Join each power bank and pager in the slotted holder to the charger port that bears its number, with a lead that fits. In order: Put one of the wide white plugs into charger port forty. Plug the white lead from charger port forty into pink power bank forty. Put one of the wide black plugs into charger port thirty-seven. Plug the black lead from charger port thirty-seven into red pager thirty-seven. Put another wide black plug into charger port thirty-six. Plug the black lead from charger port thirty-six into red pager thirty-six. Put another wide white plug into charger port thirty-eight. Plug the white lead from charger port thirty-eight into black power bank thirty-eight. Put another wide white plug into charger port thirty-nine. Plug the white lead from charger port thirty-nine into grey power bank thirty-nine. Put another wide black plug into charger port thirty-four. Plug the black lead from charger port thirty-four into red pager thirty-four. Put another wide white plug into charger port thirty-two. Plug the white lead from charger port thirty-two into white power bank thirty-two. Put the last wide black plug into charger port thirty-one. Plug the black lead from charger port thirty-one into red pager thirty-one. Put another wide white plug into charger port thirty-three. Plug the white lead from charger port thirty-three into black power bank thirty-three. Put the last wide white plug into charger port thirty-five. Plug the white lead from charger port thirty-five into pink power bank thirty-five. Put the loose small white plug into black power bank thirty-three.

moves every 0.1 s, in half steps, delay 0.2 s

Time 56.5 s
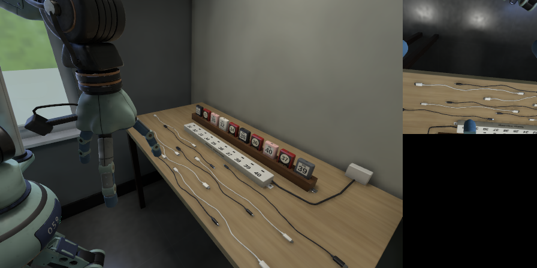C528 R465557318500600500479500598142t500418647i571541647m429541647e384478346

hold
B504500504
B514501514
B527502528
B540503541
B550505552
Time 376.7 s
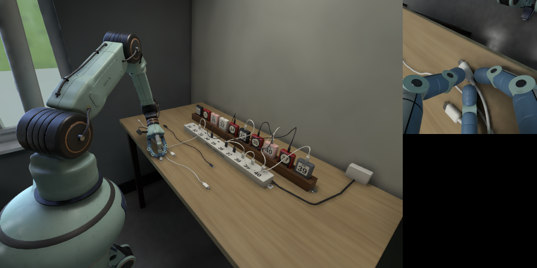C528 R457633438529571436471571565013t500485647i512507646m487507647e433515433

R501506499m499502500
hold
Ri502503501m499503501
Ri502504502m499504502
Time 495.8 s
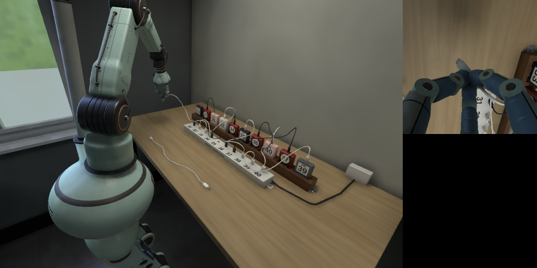C528 R453587527509598519596486524000t500492648i506503647m494503647e441484439

R555472515504484467500
R558478518505484466500
R564486523505484466500
R570496529505484466500
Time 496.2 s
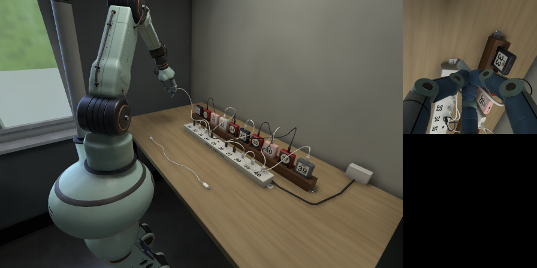C528 R465580530529592525586464535000t500492648i506503647m494503647e441483438

R578510537505486469500
R584524543505486472500
R585538547505488474500
R578548546504490479500
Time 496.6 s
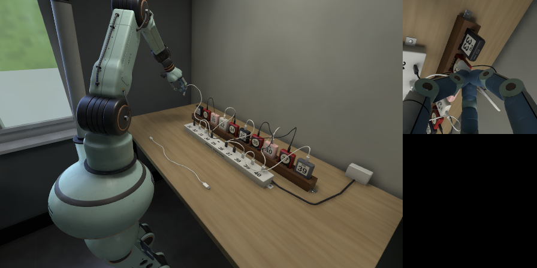C528 R481580538547582532571443542000t500492648i506503647m494503647e443486441

R567566540503494483500
R554574533501496490500
R529550519
R511520506
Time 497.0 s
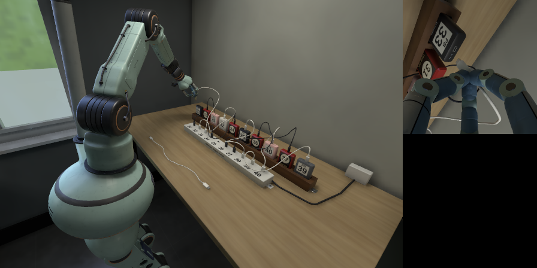C528 R499594548556574537559433545000t500492648i506503647m494503647e450499453

hold
hold
hold
hold
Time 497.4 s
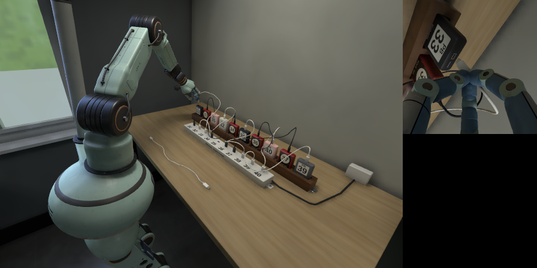C528 R500596548556574537559433545000t500492648i506503647m494503647e451501455

hold
R514508503501504499500
R528518505501508499500
R523520505
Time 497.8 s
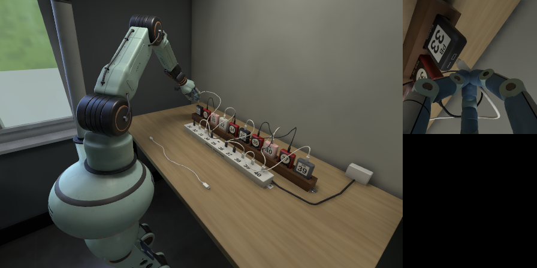C528 R501597549557574537559433544000t500492648i506503647m494503647e451502455

R509514503
R500510500
R499508499
R500506500
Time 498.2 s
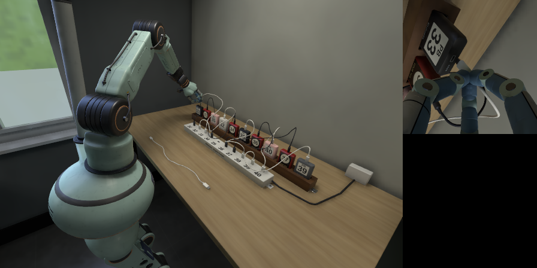C528 R504600549558574536560432543000t500492648i506503647m494503647e452504457

hold
Ri491495495
hold
hold
